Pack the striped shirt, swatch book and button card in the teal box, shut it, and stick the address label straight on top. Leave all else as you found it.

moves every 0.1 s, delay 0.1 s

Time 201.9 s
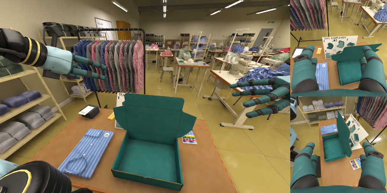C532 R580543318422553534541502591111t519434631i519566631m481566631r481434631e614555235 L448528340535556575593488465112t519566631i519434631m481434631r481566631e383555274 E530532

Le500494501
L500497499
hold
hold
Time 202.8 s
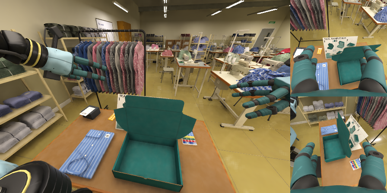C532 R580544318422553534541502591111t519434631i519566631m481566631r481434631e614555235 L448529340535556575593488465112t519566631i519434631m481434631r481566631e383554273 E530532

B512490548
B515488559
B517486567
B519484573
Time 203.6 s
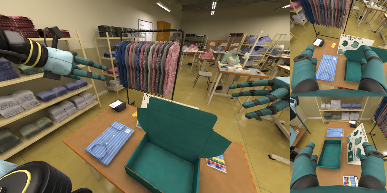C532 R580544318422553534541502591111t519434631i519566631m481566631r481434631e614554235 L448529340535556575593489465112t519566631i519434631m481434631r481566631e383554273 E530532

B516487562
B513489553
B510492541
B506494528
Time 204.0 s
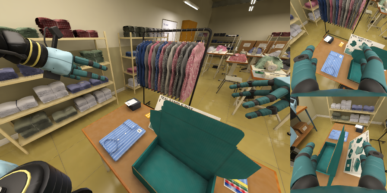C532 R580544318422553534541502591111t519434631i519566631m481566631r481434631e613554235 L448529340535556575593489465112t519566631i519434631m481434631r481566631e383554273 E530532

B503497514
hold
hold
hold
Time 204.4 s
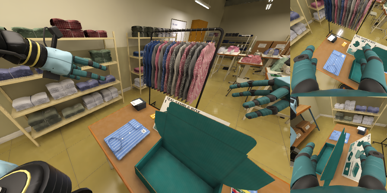C532 R580543318422553534541502591111t519434631i519566631m481566631r481434631e614554235 L448529340535556575593488465112t519566631i519434631m481434631r481566631e383554273 E530532

hold
L501506502497498499500
L501513505494497498500
L502523510489494497500
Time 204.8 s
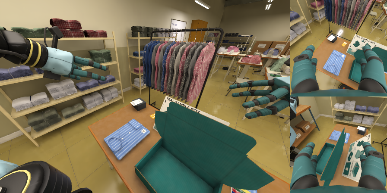C532 R580544318422553534541502591111t519434631i519566631m481566631r481434631e614554235 L448529340535556575593488465112t519566631i519434631m481434631r481566631e383554273 E530532

L503532514485492496500
L503540516482490496500
L503544517481488495500
L503546516481487496500
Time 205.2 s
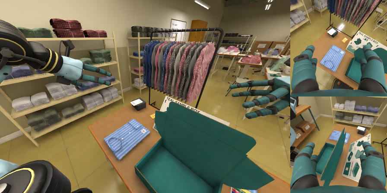C532 R580544318422553534541502591111t519434631i519566631m481566631r481434631e614554235 L449539345532566568595479476112t519566631i519434631m481434631r481566631e384552274 E530532

L503548514481487496500
L502550511482487497500
L501552509482487497500
L501554506482486498500e503497511
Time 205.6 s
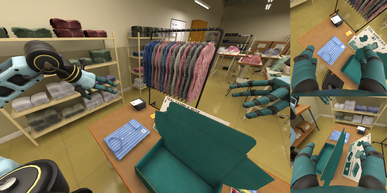C532 R580544318422553534541502591111t519434631i519566631m481566631r481434631e614554235 L450556350526579556596471496112t519566631i519434631m481434631r481566631e384550276 E530532

L500556504482486498500e503500512
L500558502483485499500
L499560500483485500500
L499561499484485500500
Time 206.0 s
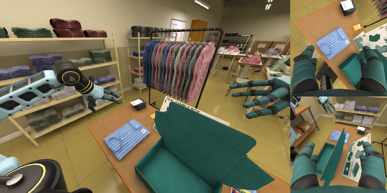C532 R580544318422553534541502591111t519434631i519566631m481566631r481434631e614554235 L450575352520589542594470518112t519566631i519434631m481434631r481566631e385549279 E530532

L499562499484484501500
L499564499484484501500
L500565500484484502500
L500565501485484503500
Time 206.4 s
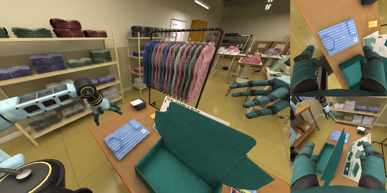C532 R580543318422553534541502591111t519434631i519566631m481566631r481434631e614554235 L449597352513595527589477540112t519566631i519434631m481434631r481566631e387549285 E530532

L500563502486483504500
L500561502486483504500
L501557503487483505500
L501546502490486505500
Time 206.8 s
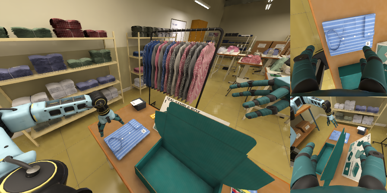C532 R580544318422553534541502591111t519434631i519566631m481566631r481434631e614554234 L449619353506599511579489560112t519566631i519434631m481434631r481566631e391553294 E530532

L501534501492490504500
L501519500496494502500
hold
hold
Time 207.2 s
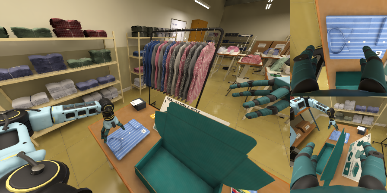C532 R580544318422553534541502591111t519434631i519566631m481566631r481434631e614554234 L449633353500600500571500571112t519566631i519434631m481434631r481566631e395559301 E530532

hold
hold
L500499499
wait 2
L500498498
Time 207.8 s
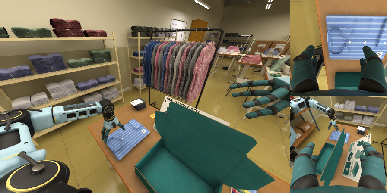C532 R580544318422553534541502591111t519434631i519566631m481566631r481434631e614554234 L449634353500600500570500571112t519566631i519434631m481434631r481566631e395560302 E530532

hold
L500498498
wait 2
L500508498
L500518498
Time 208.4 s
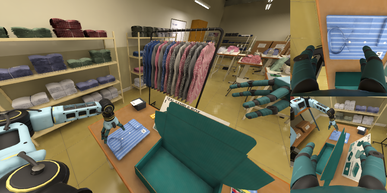C532 R580543318422553534541502591111t519434631i519566631m481566631r481434631e614554234 L449633353500600500570500571112t519566631i519434631m481434631r481566631e395559302 E530532

L499532498
L499541499
L499544499500500501500
L500541499
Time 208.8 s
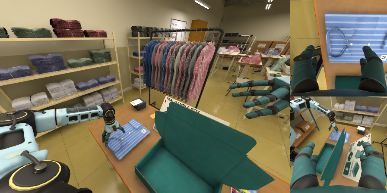C532 R580543318422553534541502591111t519434631i519566631m481566631r481434631e614554234 L449642353500600499570500571112t519566631i519434631m481434631r481566631e396562303 E530532

L500533498
L500526498
L500520498
L500516498
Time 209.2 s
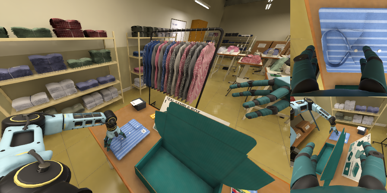C532 R580543318422553534541502591111t519434631i519566631m481566631r481434631e614554234 L449655353499600499570501571112t519566631i519434631m481434631r481566631e399566306 E530532

L500510498
L499506498
Lt500498501
Lr500497501
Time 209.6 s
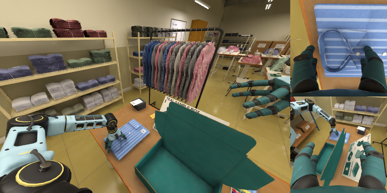C532 R580544318422553534541502591111t519434631i519566631m481566631r481434631e614554234 L449659353500600500570500571112t519568630i519434631m481434631r481568630e399568306 E530532

Lt500497501
hold
Lt500498501i500505500m500505500r500498501
hold
Li500505500m500505500
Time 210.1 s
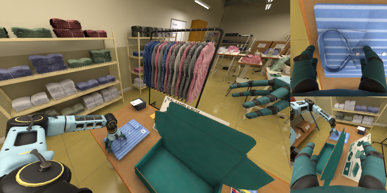C532 R580544318422553534541502591111t519434631i519566631m481566631r481434631e614554234 L449659353500600500570500571112t519567631i519436631m481436631r481568630e399568306 E530532

Li500505500m500505500
Li500505500m500505500
Li500505500m500505500
Li500504500m500504500
Li500504500m500504500
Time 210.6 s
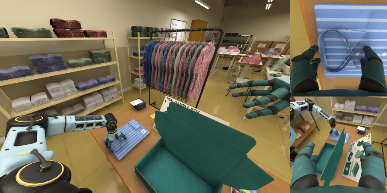C532 R580544318422553534541502591111t519434631i519566631m481566631r481434631e614554234 L449659353500600500570500571109t519568631i519443631m481443631r481568630e399568306 E530532

Li500504500m500504500
Li500504500m500504500
Lt500497501i500501500m500501500r500496501
Lt500492503i500508501m500508501r500488504
hold
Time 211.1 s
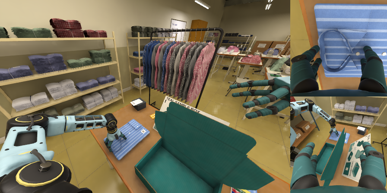C532 R580543318422553534541502591111t519434631i519566631m481566631r481434631e614554234 L449659353500600500570500571105t519568631i519447631m481447631r481568630e400568306 E530532

Lt500492502i500509501m500509501
L499500499t500492502i500510501m500510501r500488503
L499498498t500491502i500511501m500511501r500487503
L499495498t500491503i500512501m500512501r500486504
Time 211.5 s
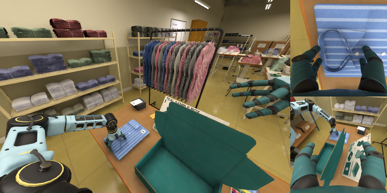C532 R580544318422553534541502591111t519434631i519566631m481566631r481434631e614554234 L449659353500600500570500571101t519565631i519448631m481448631r481565631e399568306 E530532

L499490498t500490503i500514501m500514501r500485504
L499482499t500490503i500516501m500516501r500484504
L500475499t500490503i500518501m500518501r500484504
L501467499t500490503i500520501m500520501r500483504
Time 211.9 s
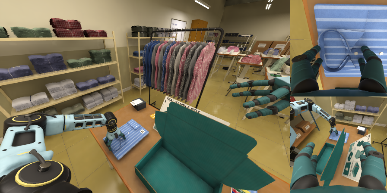C532 R580543318422553534541502591111t519434631i519566631m481566631r481434631e614554234 L449655353499600499570501571097t519562632i519449632m481449631r481562632e399567306 E530532

L501458499t500489503i500521501m500521501r500482504
L500457499t500488503i500521500m500521500r500480504
L500463499t500487503i500522500m500522500r500479504
L500475499t500486503i500523500m500523500r500477504
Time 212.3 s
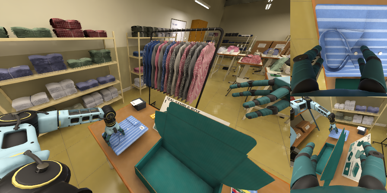C532 R580543318422553534541502591111t519434631i519566631m481566631r481434631e614554234 L449643353499600500570501571094t519561633i519451632m481451632r481561633e397563304 E530532

L501486499t500486503i500524499m500524499r500476504
hold
hold
L500498499
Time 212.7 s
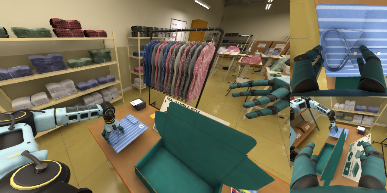C532 R580543318422553534541502591111t519434631i519566631m481566631r481434631e614554234 L449638353499600499570501571090t519559633i519453632m481453632r481559633e396561303 E530532

hold
L500498499501500499500 E498502
E486518
E465545
E447569
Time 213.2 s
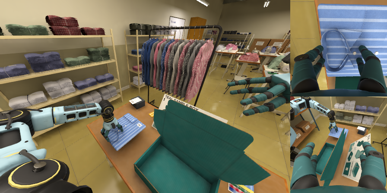C534 R578543320421553532538502592111t519434631i519566631m481566631r481434631e614554238 L445637352500600499568501573086t519557634i519456632m481456632r481557634e394560300 E528534

E441576
E455559
hold
hold
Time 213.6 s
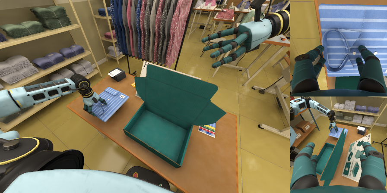C550 R556537338416553513517502598111t519434631i519566631m481566631r481434631e609548266 L420632340500600499550501586083t519556634i519457632m481457632r481556634e381554278 E516550

hold
hold
Lt500490501
Lm500517499r500482502
Lt500491501i500517499
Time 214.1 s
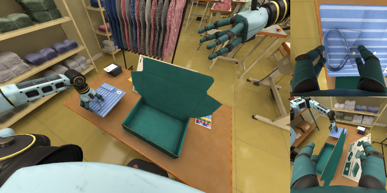C552 R554537340416553512515502599111t519434631i519566631m481566631r481434631e608548268 L417631339500600499548501588080t519555634i519459632m481459632r481555634e380554276 E514552

L500495496502503500500m500517499
L498491492502507499500i500517499
L495484486502513499500
L493477480502518498500
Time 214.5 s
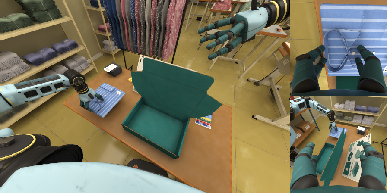C552 R554537340416553512515502599111t519434631i519566631m481566631r481434631e608548268 L417630338500600500551500586078t519554634i519460633m481460633r481554635e379553274 E514552

L492473477502522498500i500515499m500515499e493481474
L492471475502524498500e494481470
L494470475502524498500m500514499e496484471
L496470475501524497500
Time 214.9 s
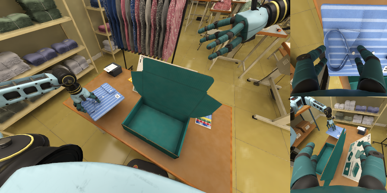C552 R554537340416553512515502599111t519434631i519566631m481566631r481434631e608548268 L415622331502600502570497572076t519553634i519462633m481462633r481553635e377546266 E514552

L502472476501524497500i500513499m500513499
L509475478501525497500
L520481483501525498500
L529487488500525498500r500485501
